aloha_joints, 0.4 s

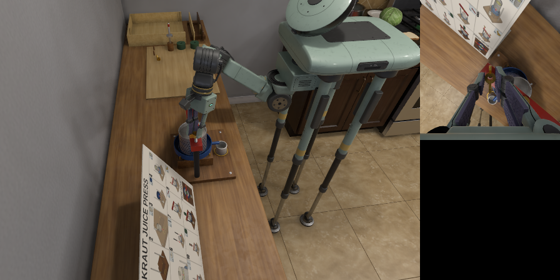R joints 9 122 -68 76 -69 106 38, 646 326 265, 16 14 -98, 64 -77 0, 20. Torso joints 610. Base. Camera 706 1000 907, -11 -69 -71, -99 15 1
[0.157, 2.133, -1.182, 1.330, -1.201, 1.859, 0.657, 0.17, 0.610, 0.000, 0.000, 0.000]

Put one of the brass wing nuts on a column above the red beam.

[0.174, 2.110, -1.180, 1.364, -1.196, 1.838, 0.673, 0.08, 0.610, 0.000, 0.000, 0.000]
